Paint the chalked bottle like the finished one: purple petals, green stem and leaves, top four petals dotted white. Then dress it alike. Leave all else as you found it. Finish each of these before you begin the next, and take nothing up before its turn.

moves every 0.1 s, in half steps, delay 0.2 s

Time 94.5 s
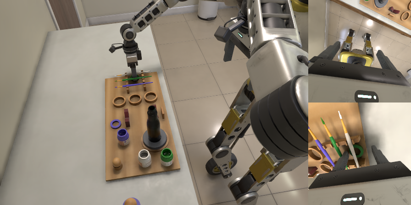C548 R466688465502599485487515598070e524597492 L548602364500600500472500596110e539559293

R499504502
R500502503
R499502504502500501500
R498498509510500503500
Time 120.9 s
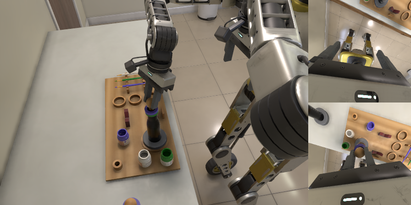C548 R488638371478596483440500580028e497584452 L548602364500600500472500596110e539559293

R499524502
R500528500
R499528502
hold
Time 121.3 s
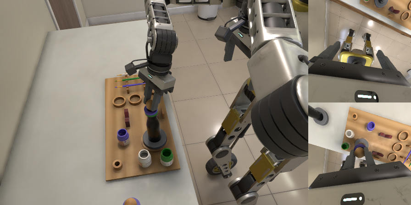C548 R488640371478596483440500580028e498585452 L548602364500600500472500596110e539559293

R500516503
hold
hold
hold
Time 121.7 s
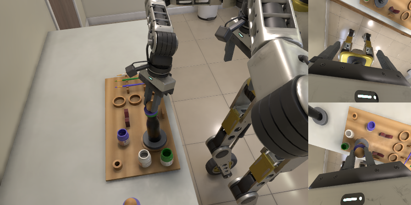C548 R488641371477596483440500580028e498586452 L548602364500600500472500596110e539559293

R499510502
R499506502
R497504500500502500500
R498500499
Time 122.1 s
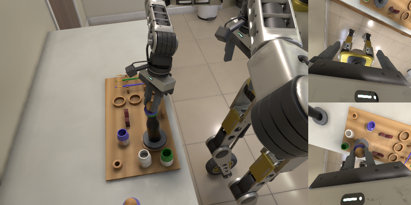C548 R488641371478596483440500580028e498586452 L548603364500600500472500596110e539560293

hold
R498500499500500500518
hold
hold
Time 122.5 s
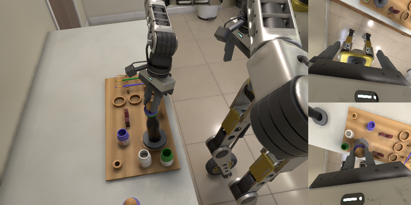C548 R488641371478596483440500580045e497586452 L548602364500600500472500596110e539559293

hold
hold
hold
hold
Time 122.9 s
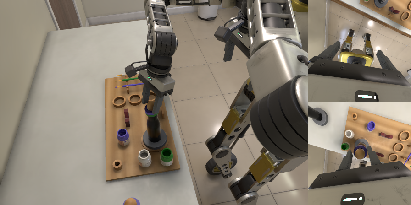C548 R488641371477596483440500580046e498586452 L548602364500600500472500596110e539559293

hold
R500496500
R500480500
R499460504500502500524
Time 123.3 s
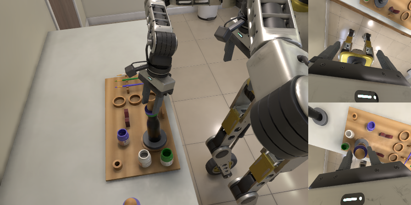C548 R488640371478596483440500580046e497585452 L548602364500600500472500596110e539559293

R502442525
R505436551
R508448575
R511466587e535482586
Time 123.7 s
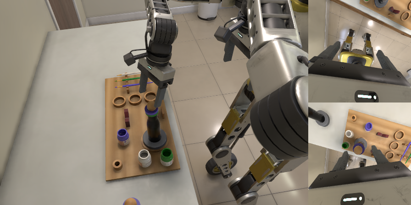C548 R488629376477596483441500581070e499580458 L548602363500600500472500596110e539559293

R508480575e535486571
R506488552
R504494527
hold
